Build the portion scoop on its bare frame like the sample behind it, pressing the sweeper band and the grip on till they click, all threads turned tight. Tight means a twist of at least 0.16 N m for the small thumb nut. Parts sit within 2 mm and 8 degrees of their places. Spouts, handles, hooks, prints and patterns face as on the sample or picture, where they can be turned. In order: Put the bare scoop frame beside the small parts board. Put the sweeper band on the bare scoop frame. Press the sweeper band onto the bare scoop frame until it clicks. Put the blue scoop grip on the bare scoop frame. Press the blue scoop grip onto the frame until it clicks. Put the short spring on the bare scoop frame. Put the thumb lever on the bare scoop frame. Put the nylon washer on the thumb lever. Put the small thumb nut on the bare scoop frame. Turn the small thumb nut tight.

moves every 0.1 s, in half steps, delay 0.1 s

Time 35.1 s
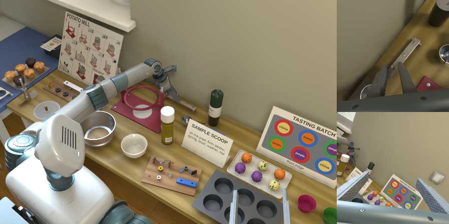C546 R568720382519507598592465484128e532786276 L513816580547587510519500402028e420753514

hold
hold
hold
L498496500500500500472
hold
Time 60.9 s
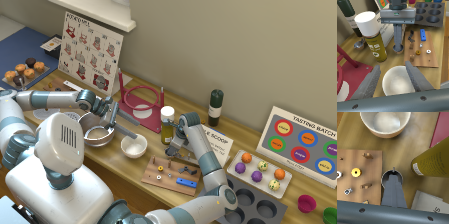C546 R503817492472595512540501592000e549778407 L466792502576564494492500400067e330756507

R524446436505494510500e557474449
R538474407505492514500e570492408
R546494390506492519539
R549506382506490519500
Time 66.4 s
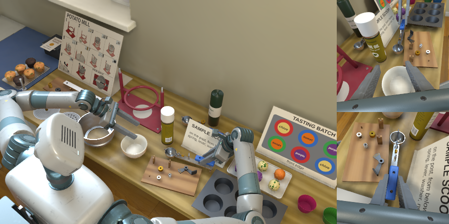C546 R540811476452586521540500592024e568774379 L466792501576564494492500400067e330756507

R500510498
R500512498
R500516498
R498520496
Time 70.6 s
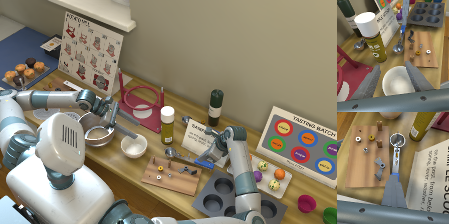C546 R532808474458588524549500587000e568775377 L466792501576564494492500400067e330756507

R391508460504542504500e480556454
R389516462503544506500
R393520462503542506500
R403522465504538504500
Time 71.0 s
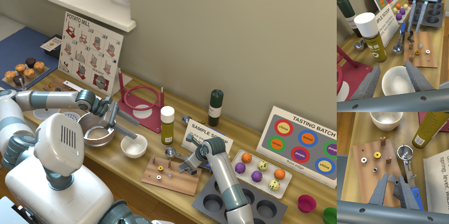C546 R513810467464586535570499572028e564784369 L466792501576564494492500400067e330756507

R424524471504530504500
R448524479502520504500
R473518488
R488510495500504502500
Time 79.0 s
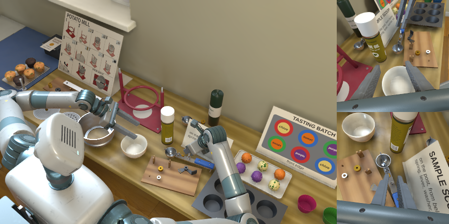C546 R523802482471585543582499557022e564781378 L466792501576564494492500400067e330756507

R495522469502546502500
R495530469502546500500
R495536469502546500500
R495542471502546500500
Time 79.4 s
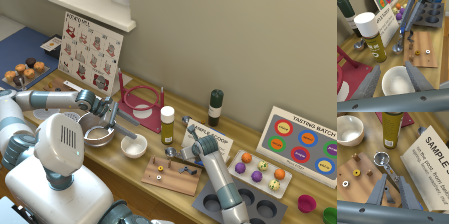C546 R522806477483585551594499533033e562787372 L466792501576564494492500400067e330756507

R494546477502536502500
R495544484500524500500
R497532490500512500500
hold
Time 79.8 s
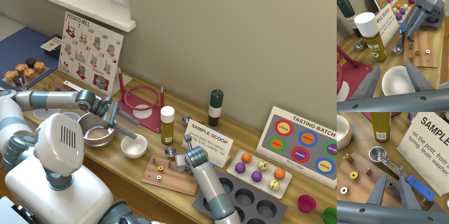C546 R521814474493584554599500513033e558793368 L466792501576564494492500400067e330756507

R500504496500502500500
hold
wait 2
R500502498
R500510498
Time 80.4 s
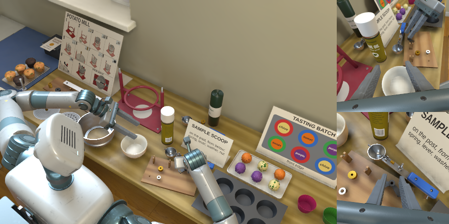C546 R521815474494584553599500512033e558793367 L466792501576564494492500400067e330756507

R498518498
R498522498
R498518498
R500512498
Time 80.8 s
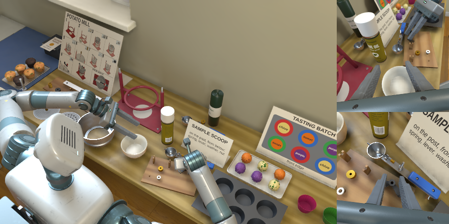C546 R521818474494584553599500512033e557795366 L466792501576564494492500400067e330756507

hold
hold
hold
R500498498500500500480
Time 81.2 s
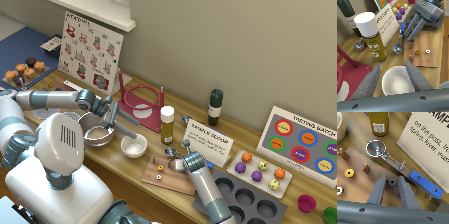C546 R521820474494584553599500512033e557795366 L466792501576564494492500400067e330756507

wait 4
R500498496500500500494
hold
hold
R500488498
R500476498
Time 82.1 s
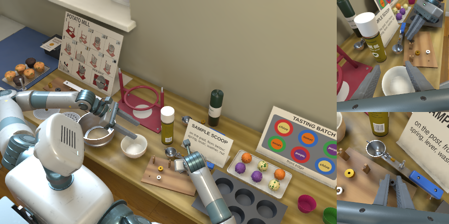C546 R521820474494584553599500512017e557795366 L466792501576564494492500400067e330756507

R500458502502506500500
R502448504500514500500
R503444510500528500500
R509448515500538500500
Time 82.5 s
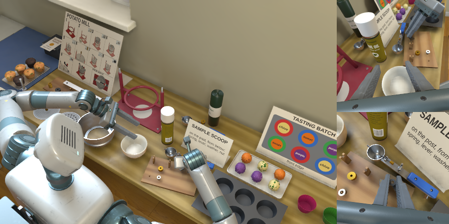C546 R521813474496584554600500507017e557793371 L466792501576564494492500400067e330756507

R509454517500544500500
R509460517500546500500e482490565
R508464519500546500500e492476566
R510466519500546498500e500464564
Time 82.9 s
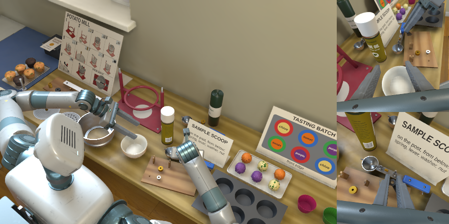C546 R523805477510584553598500482017e554791381 L466792501576564494492500400067e330756507

R510468519500546498500e502456564
R509470517500546500500e500454564
R511476517500546500500e499454562
R511484517500544500500e497458558
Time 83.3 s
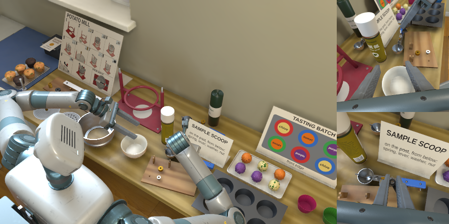C546 R524800481524584548589500455017e555784392 L466792501576564494492500400067e330756507

R509500515500538500500e496470544
R507514509500528500500e496484528
R504516502500516500500e497494512
hold
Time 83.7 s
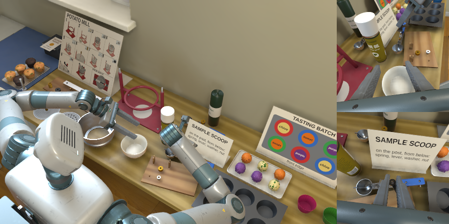C546 R526801484534584542578500437017e554780398 L466792501576564494492500400067e330756507

R500502498502502500500
hold
hold
hold
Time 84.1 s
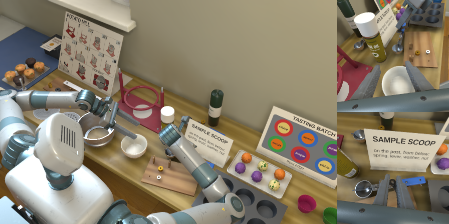C546 R526802484534584542577500436017e554780398 L466792501576564494492500400067e330756507

R500498498500502500500e504492504
R500500498e508484505
R500502498e512480503
R500506498e512482499
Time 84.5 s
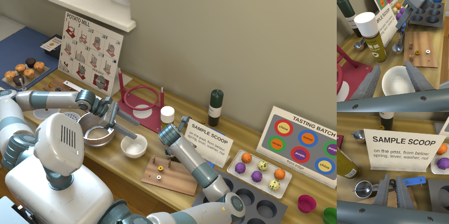C546 R526802484535584541576500435017e555778399 L466792501576564494492500400067e330756507

R500510498e510484499
R500514496e510486497
R500520496e510488495
R500526496e511490493
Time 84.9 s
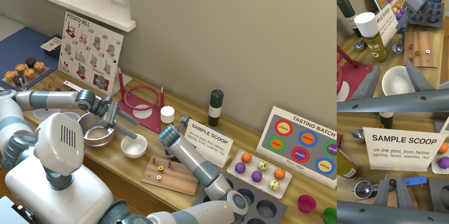C546 R526804484535584541576500435017e557776398 L466792501576564494492500400067e330756507

R500530498e509492493
R500532498e509492493
R500524496e508490495
R500516496e508486499
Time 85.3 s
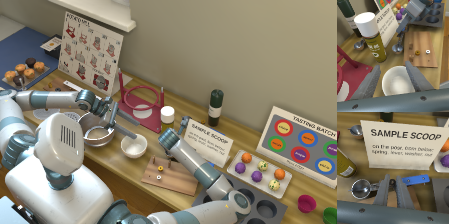C546 R526810484535584541576500435017e559774397 L466792501576564494492500400067e330756507

hold
R500502498
hold
hold
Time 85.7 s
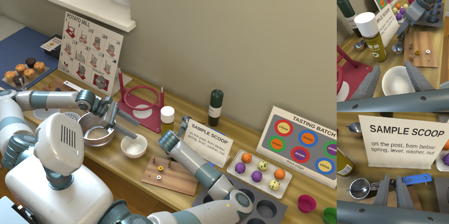C546 R526811484535584541576500435017e559773397 L466792501576564494492500400067e330756507

R500498498500500500510
R500498498500500500508
hold
R500498496
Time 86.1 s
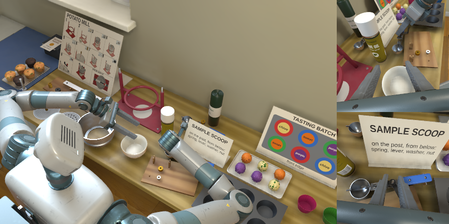C546 R526811484535584541576500435025e559773397 L466792501576564494492500400067e330756507

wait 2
R500486498e507478507
R500472498e517454514
R500454498e522434518
R499448494500498500500e522428518
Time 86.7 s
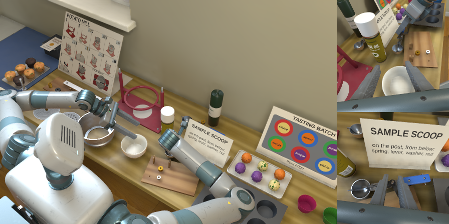C546 R526808484535584541576500435025e562767398 L466792501576564494492500400067e330756507

R483452484500490500500e525426510
R466466473498478500500e526434500
R449486461498468502500e523460486
R440504456498462502507e518484480
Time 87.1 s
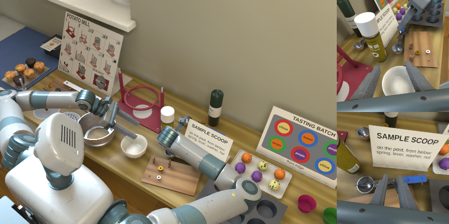C546 R521801481531584544583499444025e566756399 L466792501576564494492500400067e330756507

R436516452498460502500
R434520452498458502500
R432522452498458502500
R432524452498458502500
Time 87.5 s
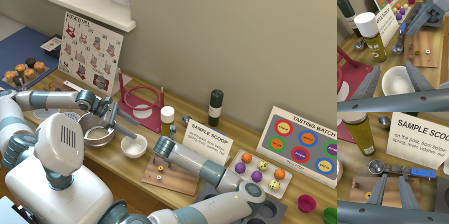C546 R510805473519585549594499465032e568757395 L466792501576564494492500400067e330756507

R432524452498458502500
R432524452498458502500
R434528452500458502500e506510478
R438530454500460502500e502514480
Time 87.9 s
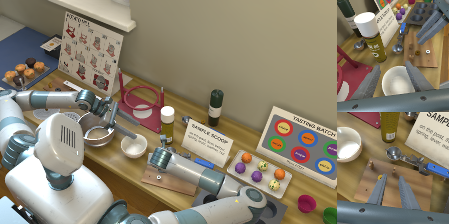C546 R498809466506585552599500490032e569760391 L466792501576564494492500400067e330756507

R451532464500468500500e501516484
R466528473498478500500
R483518484
R493508493
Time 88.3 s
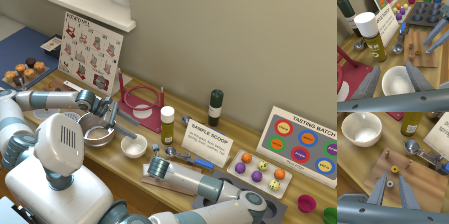C546 R491814461498586551600499505032e569763389 L466792501576564494492500400067e330756507

hold
hold
hold
R498504496502500502500
R496510496
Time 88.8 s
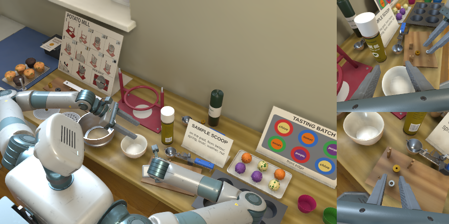C546 R491815461498586551600500505032e568763389 L466792501576564494492500400067e330756507

R498518496
R500520496
R500518496
R500512498
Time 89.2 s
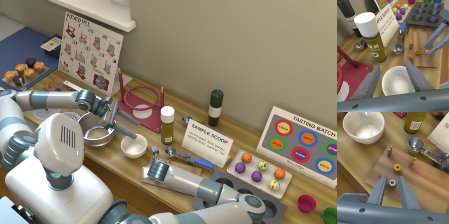C546 R491818460497586552600500505032e568766387 L466792501576564494492500400067e330756507

R500506498
hold
hold
hold
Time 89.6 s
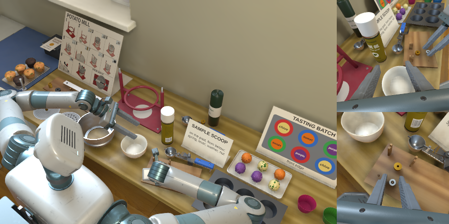C546 R491819460497585552600500505032e568766387 L466792501576564494492500400067e330756507

R500498498500498500482
hold
hold
hold
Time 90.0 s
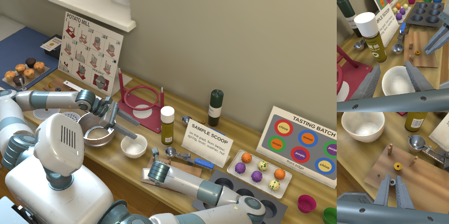C546 R491819460496586552600500506016e568766387 L466792501576564494492500400067e330756507

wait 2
R500484496
R502468498
R515454507500502500500
R532450521e518450502
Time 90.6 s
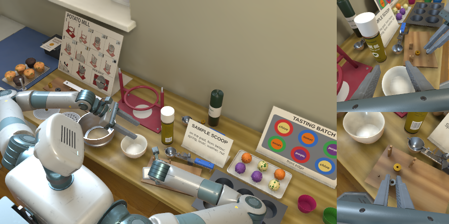C546 R491815461497586552600500506016e569764388 L466792501576564494492500400067e330756507

R561450542500502500500e525442488
R583452560500502500500e530438479
R600456569500504500500e528442474
R608458574e524446476
